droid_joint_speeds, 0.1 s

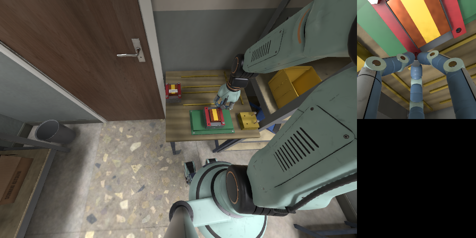R joints 11 6 130 3 35 -36, 330 -63 956, 1 0 -100, 92 39 1, 6, tips 0 -11 145, 9 5 146, -10 6 146. Torso joints 265. Base. Camera 33 202 1492, 42 -6 -91, -13 -99 0

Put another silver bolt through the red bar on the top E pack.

[0.00, 0.09, 0.03, 0.01, -0.11, -0.01, 0.92, 0.000, 0.000, 0.000, 0.000, 0.000, 0.000, 0.000, 0.000, 0.000, 0.000, 0.000, 0.000, 0.00]
